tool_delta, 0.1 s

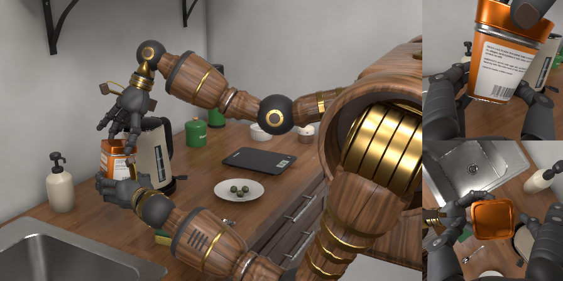R -243 411 1103, -38 89 -25, -52 2 86, 97, tips 0 -59 145, 23 99 132, 0 57 147, -23 99 132. L -253 506 1085, -54 5 84, 84 0 54, 69, tips 0 42 145, 23 -40 147, 0 -45 147, -23 -20 145. Camera 644, -1 35 94, 100 3 0

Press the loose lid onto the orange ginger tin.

R498501504501503498489t500508500i500503496m500492500r500504497 L500500500500500500485t500475495i500522496m500522497r500504499
